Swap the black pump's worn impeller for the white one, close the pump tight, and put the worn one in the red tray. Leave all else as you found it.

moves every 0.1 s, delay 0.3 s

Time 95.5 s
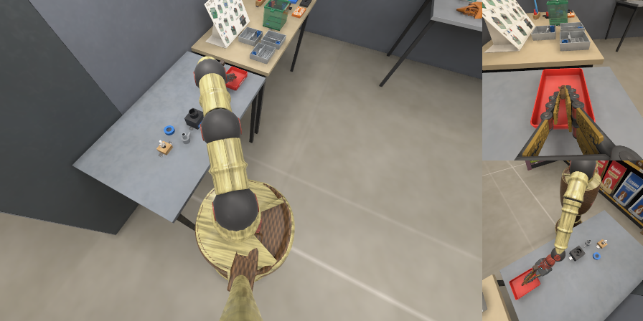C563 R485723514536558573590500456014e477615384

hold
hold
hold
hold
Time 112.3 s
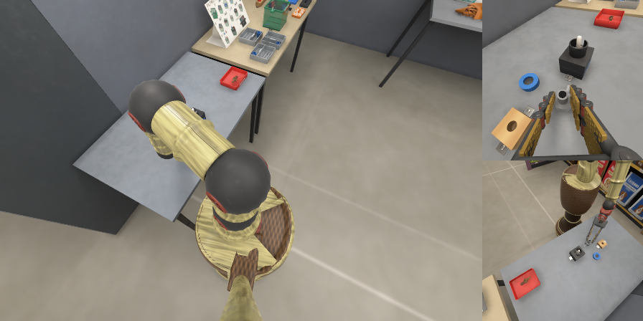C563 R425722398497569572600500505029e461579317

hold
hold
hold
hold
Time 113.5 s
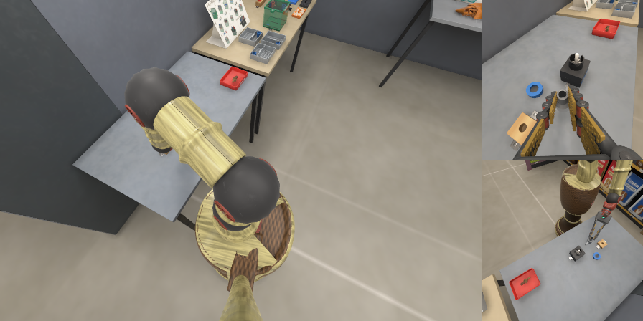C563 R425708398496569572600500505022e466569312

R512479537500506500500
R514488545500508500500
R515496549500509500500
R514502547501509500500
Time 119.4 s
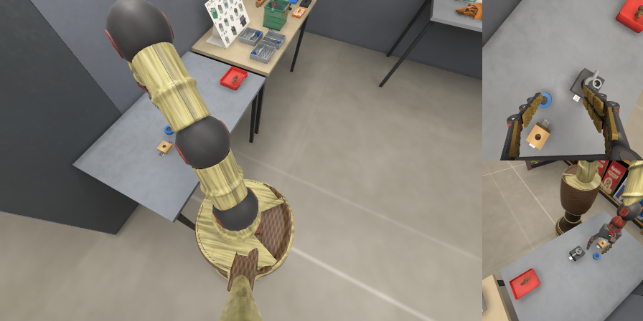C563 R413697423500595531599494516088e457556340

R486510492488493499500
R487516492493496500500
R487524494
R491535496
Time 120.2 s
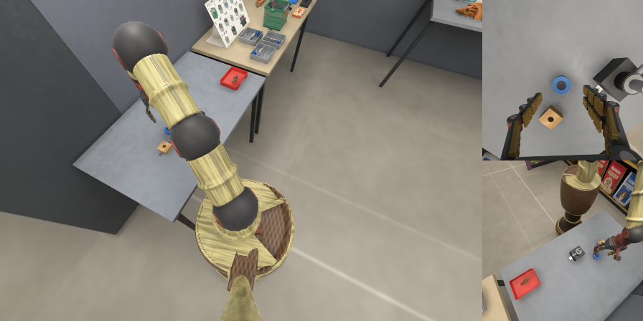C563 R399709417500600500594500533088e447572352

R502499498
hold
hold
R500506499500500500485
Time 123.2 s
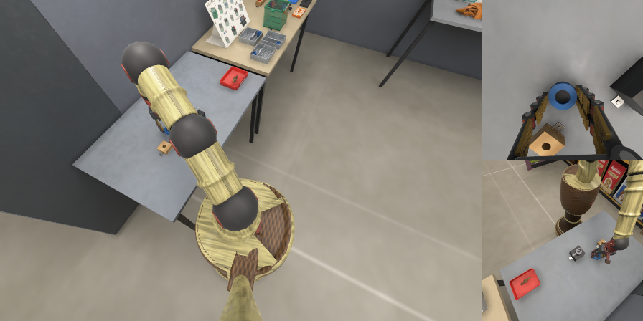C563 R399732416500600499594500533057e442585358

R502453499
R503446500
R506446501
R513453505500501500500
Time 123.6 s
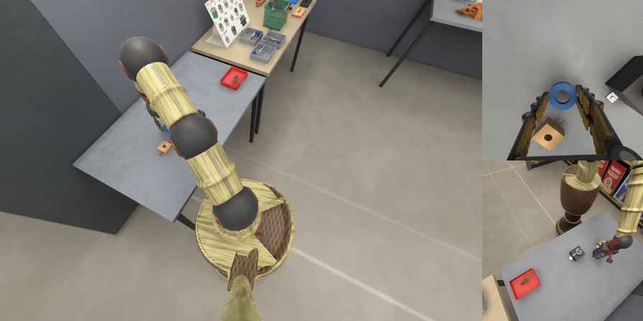C563 R399727416500600500594500533057e444580355

R522463509500502500500
R533475514499504500500
R541484518500506499500
R547492520500507499500
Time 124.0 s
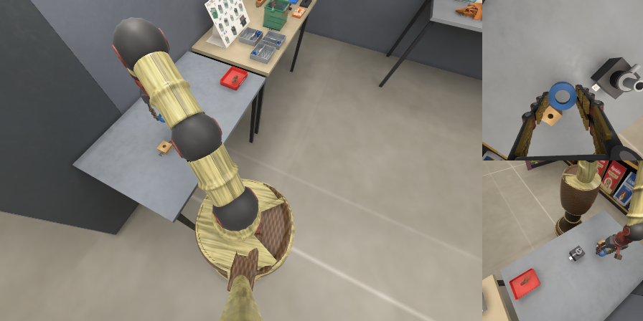C563 R401703418499600500595500532057e450567350

R549497521500507500500
R547503520500506500500
R541508517501504499500
R527515511501503499500
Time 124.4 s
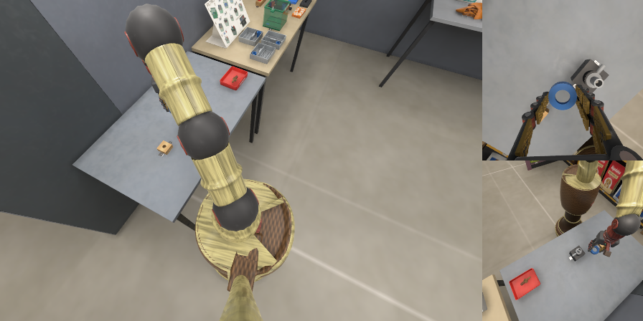C563 R418695426500600500597500524057e460563351

R513520505
R504522501
R501518499
R501510498
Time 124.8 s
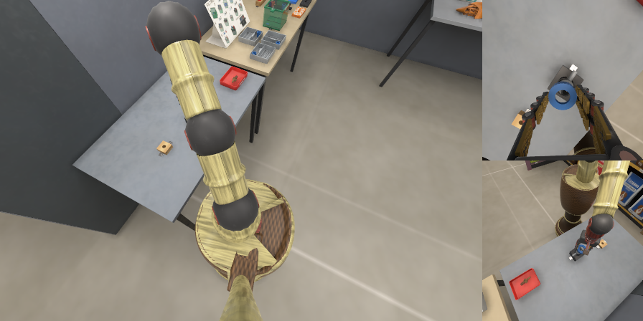C563 R433698433499600500598501518057e467564356

hold
hold
hold
R500499498
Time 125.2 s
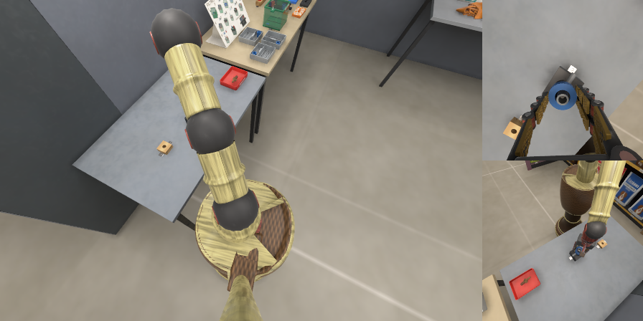C563 R436708434500600500598500517057e467569359

R500501498
R500502498
R500502499
R500502499
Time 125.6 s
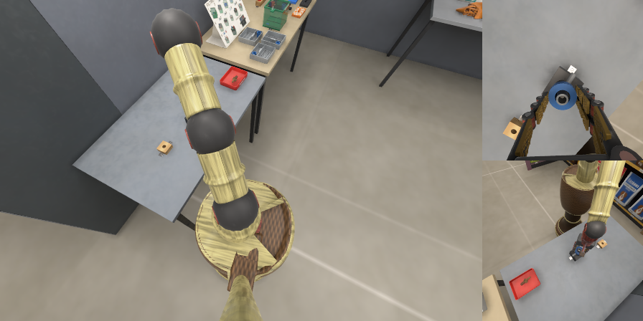C563 R435708434500600500599500517057e466569360

R501503499
hold
hold
R500499499500519500500
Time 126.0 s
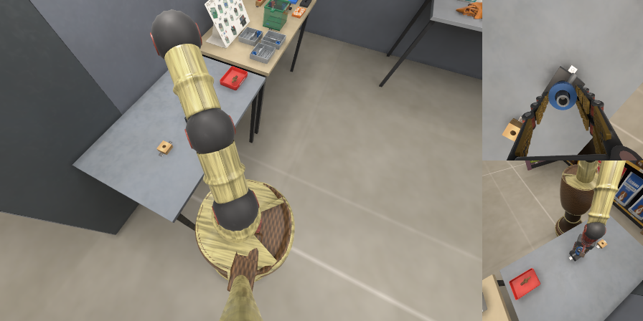C563 R435710434500600500599500517057e466570360

R500499499500539500500
R500499499500549500500
R500499499500553500500
R501500499500555501500
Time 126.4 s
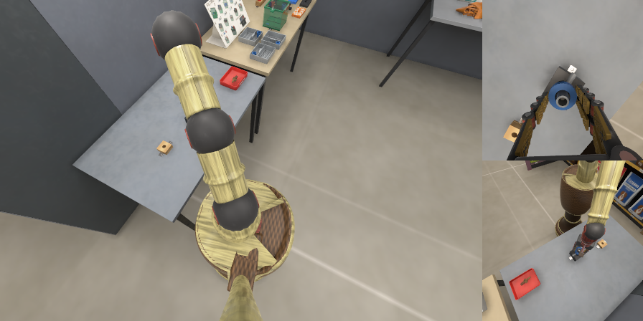C563 R435710434500600500600500506057e466570361

R501500499500556501500
R501500499500556501500
R501500498500555501500
R501500498500555501500
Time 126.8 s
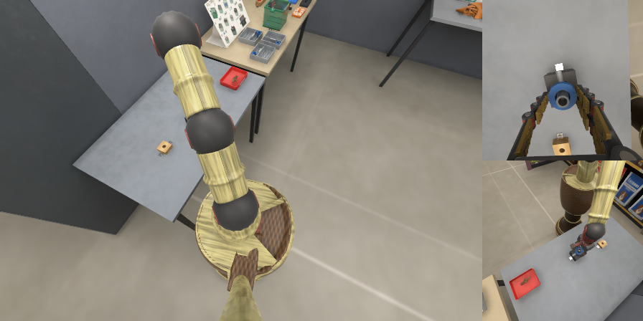C563 R435710434500600500582500443057e466570361

R501500498500556501500
R501500498500556501500
R501500498500555501500
R501500498500555501500
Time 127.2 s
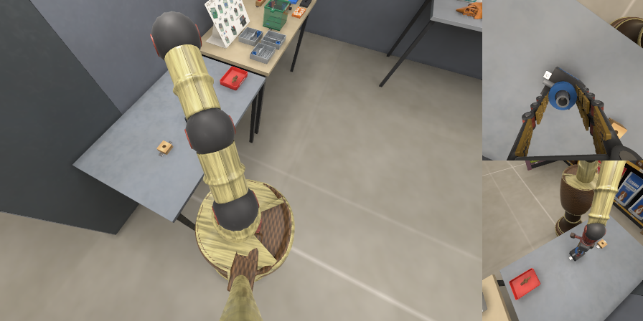C563 R435710434501600500502500400057e466571360

R501500498500556501500
R501500498500556501500
R501500498500555501500
R501500498500555501500
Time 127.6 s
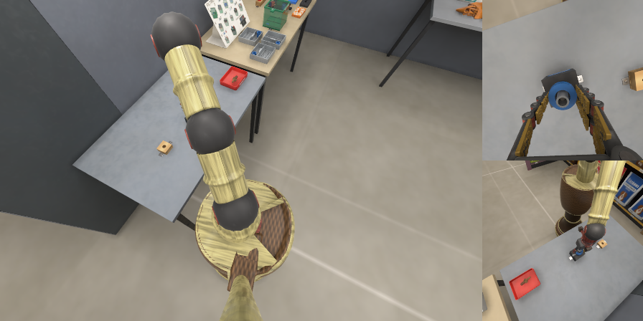C563 R435710434501600500428500431057e466571360

R500500498500556501500
R500500498500556501500
R500500498500555501510
R500500498501552501509
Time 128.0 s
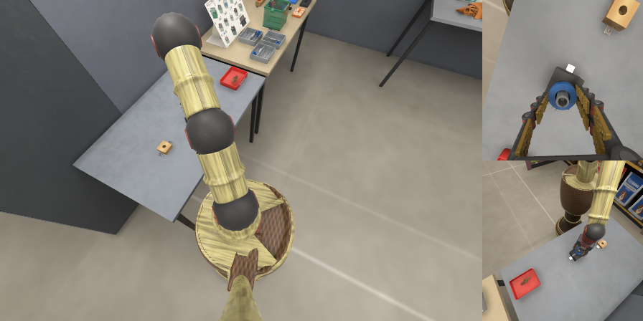C563 R435711434501600500400501507057e466571361

R500500498501545501500
R500499498501526501500
R501497499500504501500
R501497499500481501500
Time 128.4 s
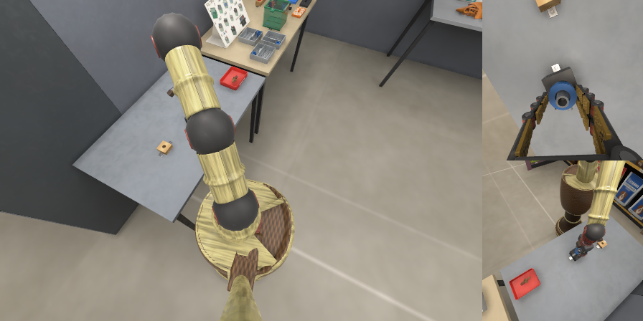C563 R435711434501600500437501578057e465571360

R501498499500463500500
R501498499501452500500
R501498499501447500500
R501498499500446500500
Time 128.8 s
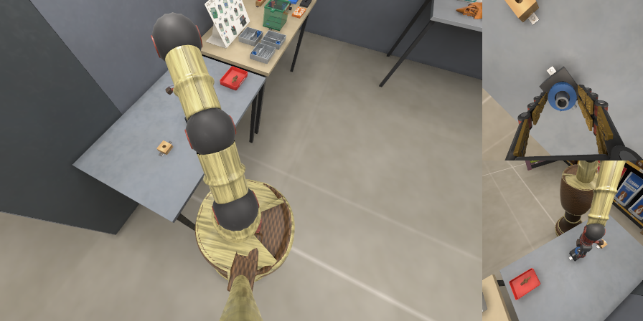C563 R435711434500600500451500587066e466571360

R501497499500445500500
R501498499500445500500
R501498499501445499500
R501498499501445499500
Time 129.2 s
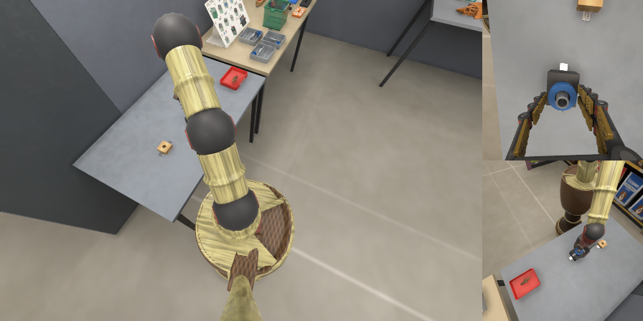C563 R435711434500600500403500522066e466571360

R500498499500445500500
R500498499500445500500
R501498499501445500500
R501498499501446500500
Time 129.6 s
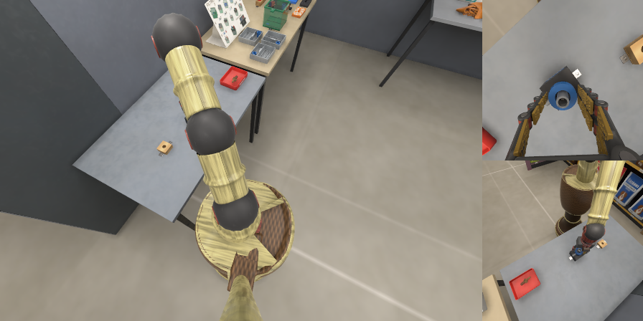C563 R435711434500600500418500442066e466571360

R501498498500446500500
R501498499500445500500
R501498499501445500500
R501498499501445500500
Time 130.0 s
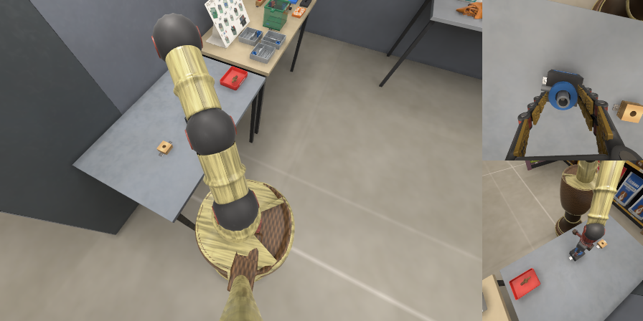C563 R435711434500600500487500401066e466571360

R500498498501445499500
R500498499500445499500
R500498499500446500483
R501498499500450500500
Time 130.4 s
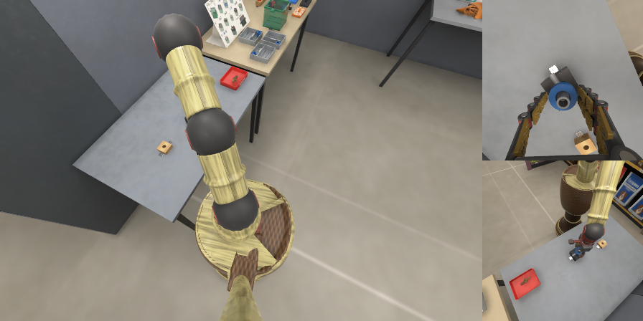C563 R435711434500600500565500424066e466571360

R501498499501457500500
R501498499500474500500
R501498498500491500500
hold
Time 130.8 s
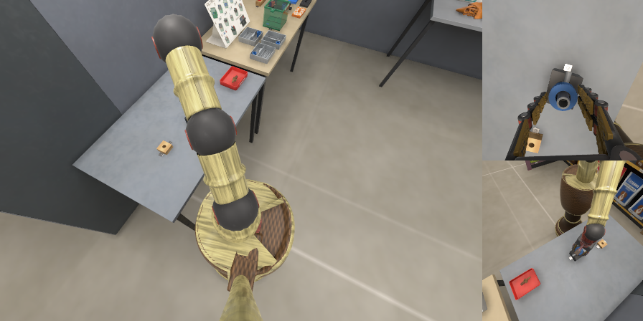C563 R435711434500600500600500494066e466572360

hold
hold
hold
R501498498500520500500
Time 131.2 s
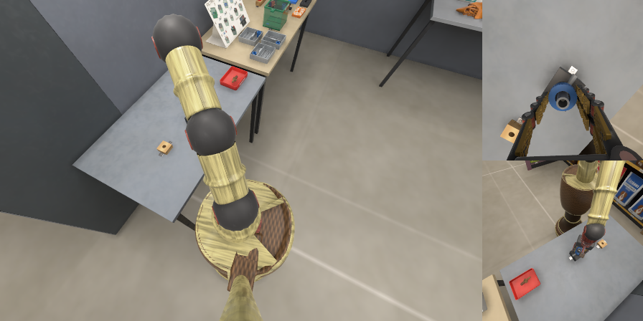C563 R435711434500600500598500518057e466572360

R501498498500540501490
R501498498500549501500
R500498498500553501500
R500498498500555501500
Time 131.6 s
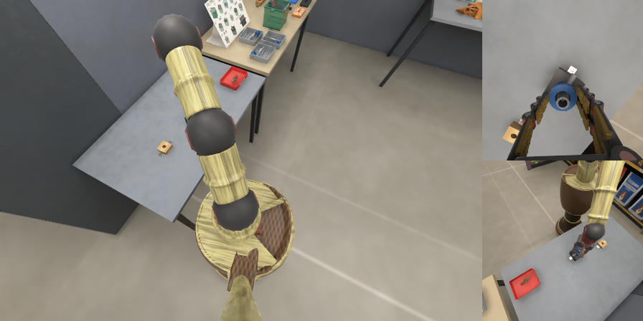C563 R435711434500600500600500506057e466572360

R500498498500556501500
R500498499500556501500
R500498499500555501500
R500498499500555501500
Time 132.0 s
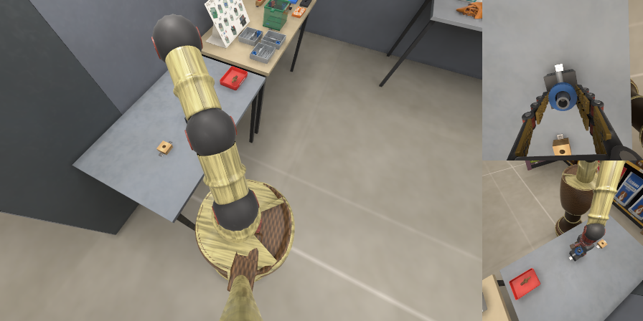C563 R435711434501600500575500434057e466572359

R499498499500555501500
R499498499500556501500
R499498499501556501500
R499498500501555501500
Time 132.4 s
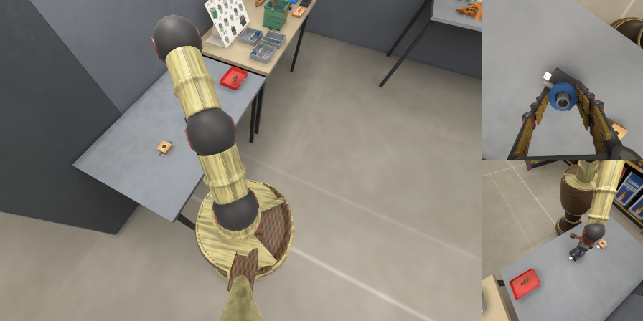C563 R435711434501600500513500401057e466572360

R499498500501555501500
R499498500501555501500
R500498500501555501500
R500498500501556501500
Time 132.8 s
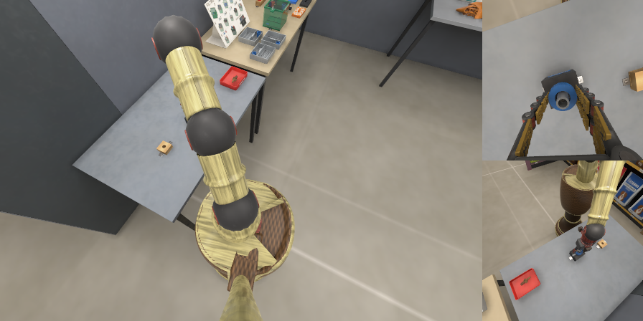C563 R435711434501600499435500424057e466572360

R500498501501556501500
R500498501501555501500
R500498501501554501510
R501498501501551501509
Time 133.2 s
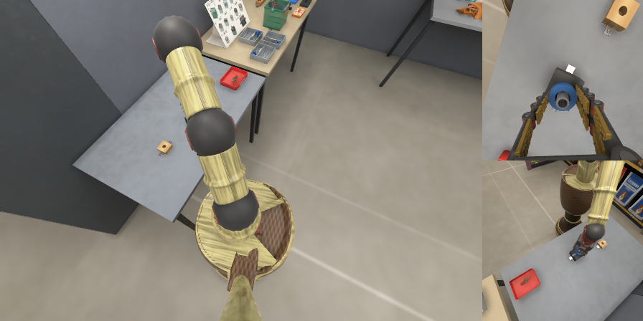C563 R435711434501600499400501508057e466572360

R501498500501545501500
R501498500501526501500
R501498500501505500500
R501498499501481500500
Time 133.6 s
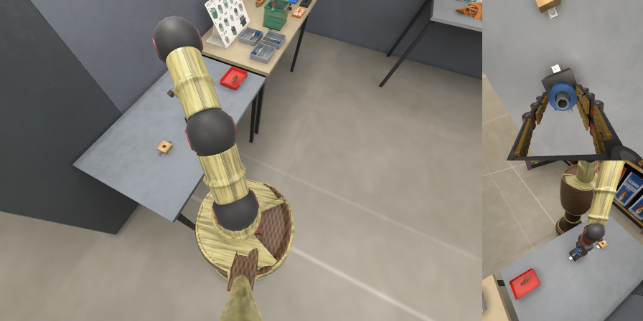C563 R435711434500600499430501571057e466573360

R500498499501463500500
R500498498500452500500
R501498499500447500500
R501498499500445500500
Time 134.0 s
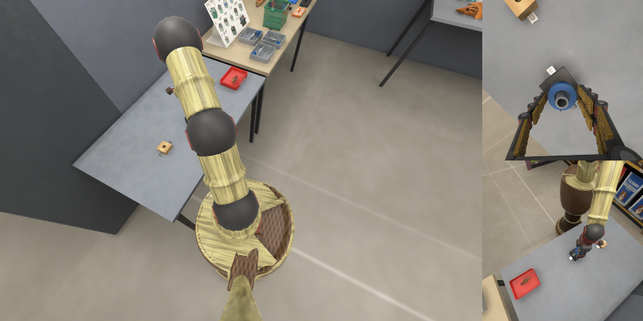C563 R435711434500600500446500584066e466572360

R501498499501445500500
R501498499501445500500
R501497499500445500500
R501497499500445500500
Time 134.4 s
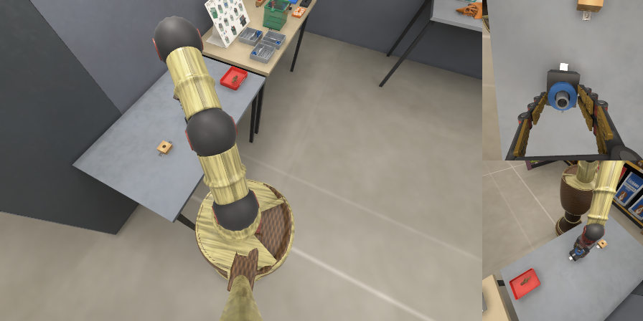C563 R435711434500600499402500522066e466573360

R500498499501445500500
R501499499501446500500
R501498499501446499500
R501498499501445499500
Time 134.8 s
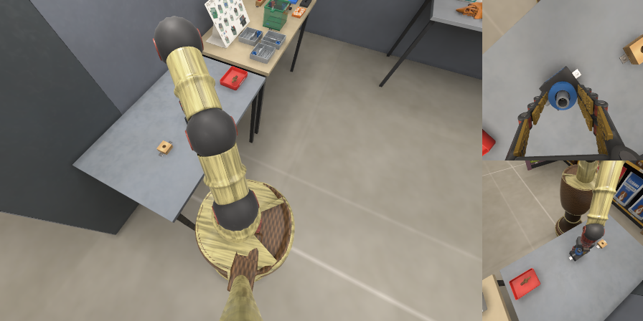C563 R435711434500600499418499442066e466572360

R500498499500445500500
R500498498500445500500
R501498499500445500500
R501498499501445500500
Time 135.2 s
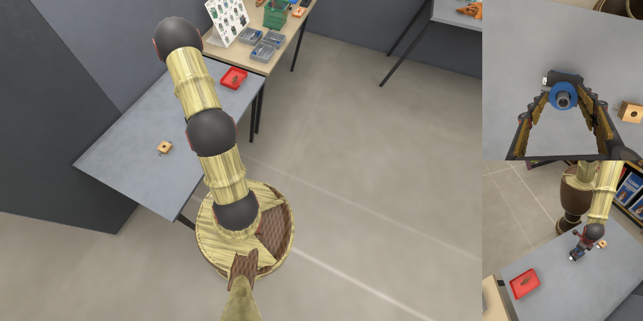C563 R435711434500600500487500401066e466572359

R501499498501445500500
R501498498500446500500
R501498499500446499483
R501498499501449500500
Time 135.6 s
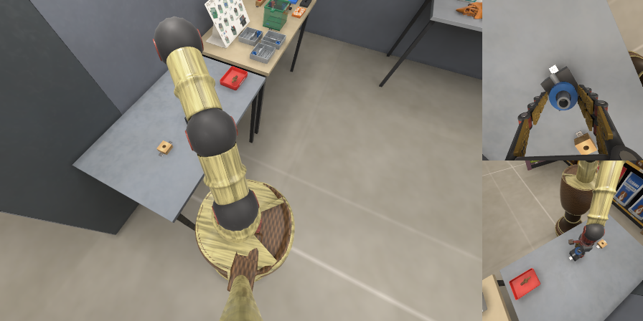C563 R435711434500600500557500418066e466573360

R500499498501457500500
R501498499500475500500
R501498499500491500500
hold
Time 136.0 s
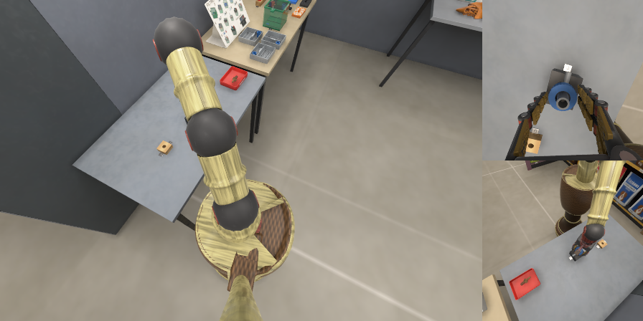C563 R435711434500600500600500495066e466573359

hold
hold
hold
R501498499500514500500
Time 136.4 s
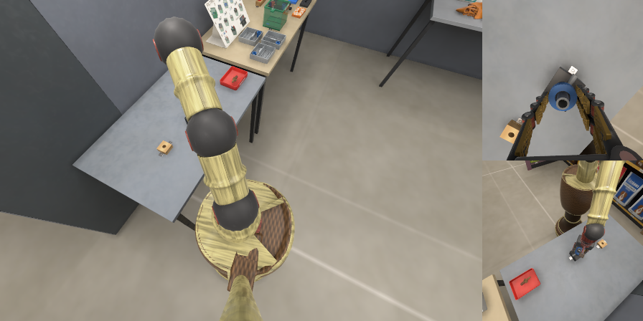C563 R435711434500600500598500518058e466573359

R501498499500529500500
R500498499500542500500
R500498499500550501500
R500498499500554501500
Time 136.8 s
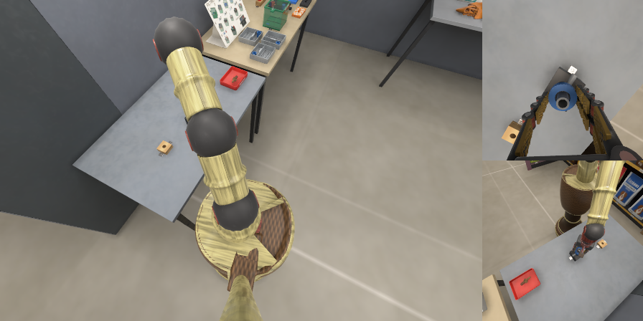C563 R435711434500600500600500510057e466573359

R500498499500555501500
R500498499500555501500
R500498499500555501500
R500498499500555501500
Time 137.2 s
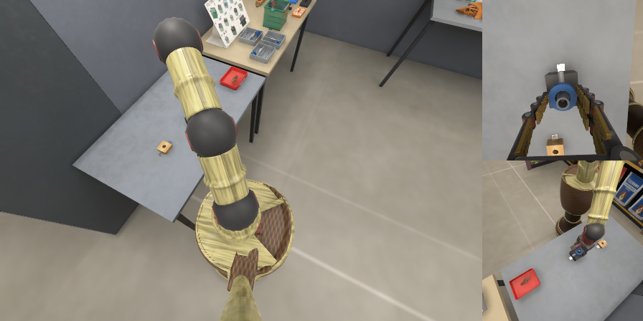C563 R435711434501600500581500442057e466573359

R500498499500555502500
R500498499500555502500
R499498499500555501500
R499498500500555501500
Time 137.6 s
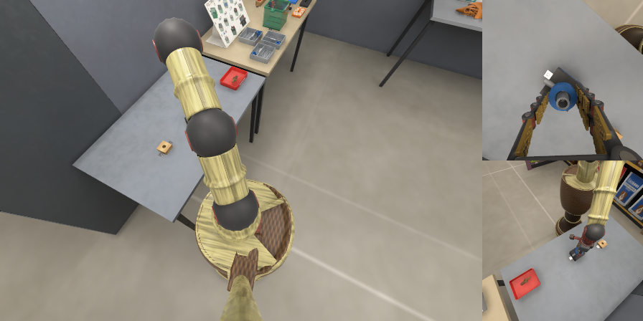C563 R435711434501600500522500402057e466573359

R499498500500555501500
R500498500500555501500
R500499500500555501500
R500499500501555501500
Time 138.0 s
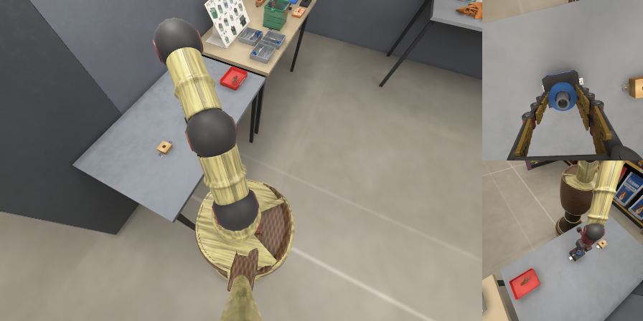C563 R435712434501600500434500425057e466573360

R500499500501553501500
R500499500501545501500
R500498500501537501500
R500498500501532501500
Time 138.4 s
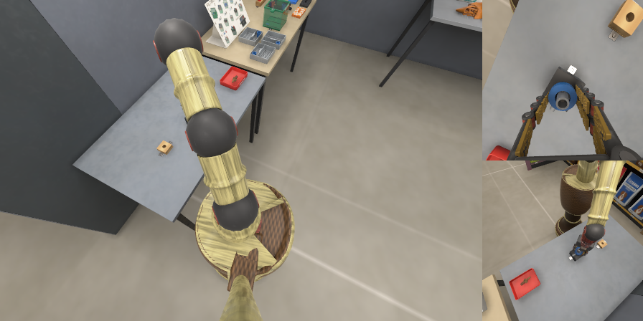C563 R435712434501600499401501488057e466573360

R501498500501529501500
R501498500501525501500
R501498500501520501500
R501498500501512501500
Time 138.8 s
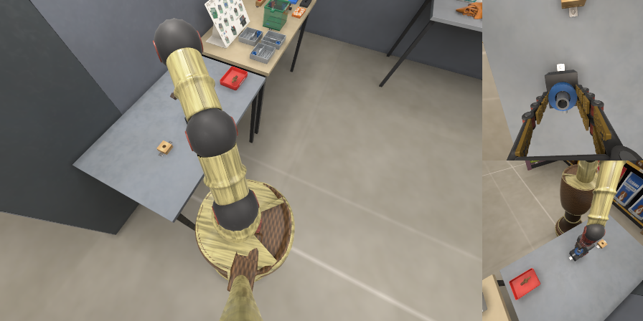C563 R435712434501600499416501555057e466573360

R501498500501506501500
hold
hold
R501498499500500500500
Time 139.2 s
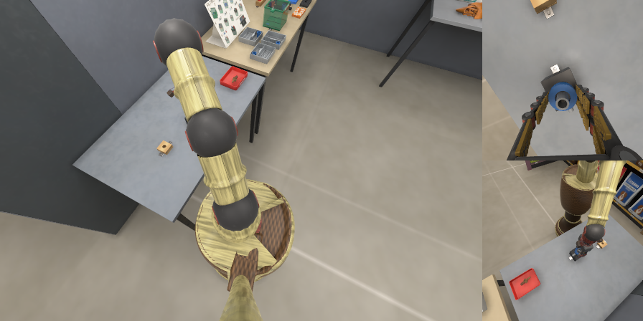C563 R435712434501600499434501575057e466574360

hold
hold
hold
R501498499500500500513
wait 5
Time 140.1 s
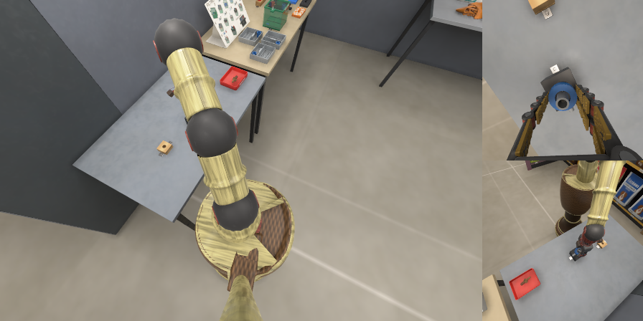C563 R435712434500600499435501576057e466573360

hold
hold
R501498498500500500515
R501491499501501500500
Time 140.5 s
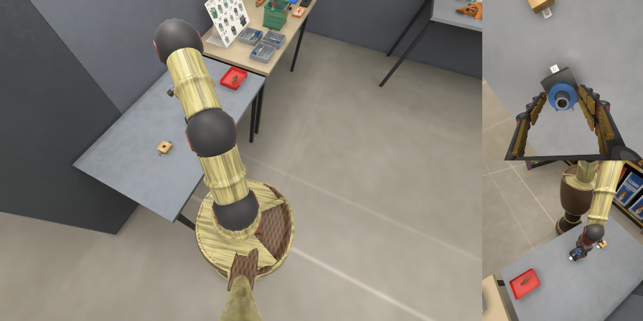C563 R435712434500600499435501576070e466574359

R501481500
R500468500501501501500
R501459499500500501540
R501463498502499500540
